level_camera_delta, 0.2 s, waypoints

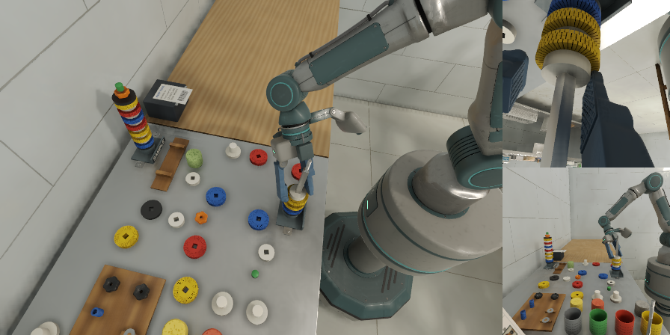R 162 584 326, 27 81 -51, 94 -11 33, 53. Camera 714, 3 83 55, 100 -4 0

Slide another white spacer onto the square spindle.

R500500500500500500519
